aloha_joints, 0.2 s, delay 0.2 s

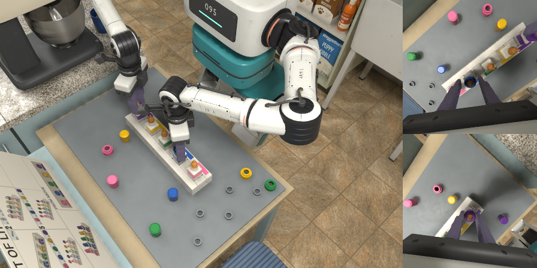R joints 105 21 -108 104 -79 75 139, 409 -53 112, 0 0 -100, -86 -51 0, 33. L joints 103 42 -105 113 96 -80 -141, 411 164 110, 0 0 -100, -50 -86 1, 52. Torso joints 327. Base. Camera 745 640 1019, -38 -43 -82, -76 66 1
[1.789, 0.735, -1.839, 1.971, 1.680, -1.396, -2.463, 0.41, 1.841, 0.366, -1.880, 1.821, -1.374, 1.314, 2.429, 0.26, 0.327, 0.000, 0.000, 0.000]

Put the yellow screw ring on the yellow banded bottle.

[1.809, 0.737, -1.820, 1.968, 1.705, -1.421, -2.474, 0.40, 1.841, 0.366, -1.881, 1.822, -1.374, 1.312, 2.442, 0.00, 0.327, 0.000, 0.000, 0.000]
